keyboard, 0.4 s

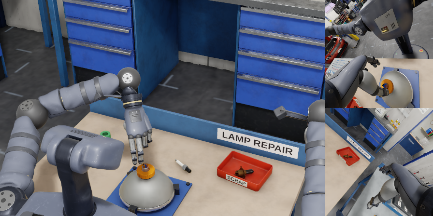R 376 931 1152, 0 100 0, 33 0 95, 96, tips 15 -12 123, 21 106 124, 4 106 125, -13 107 122, -28 104 102. L -119 1038 1309, 0 100 0, -24 0 97, 80, tips 15 1 124, 24 -94 126, 6 -94 126, -10 -40 66, -21 -39 60. Camera 1251, -2 56 83, 100 3 0

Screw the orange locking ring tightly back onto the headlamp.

esc
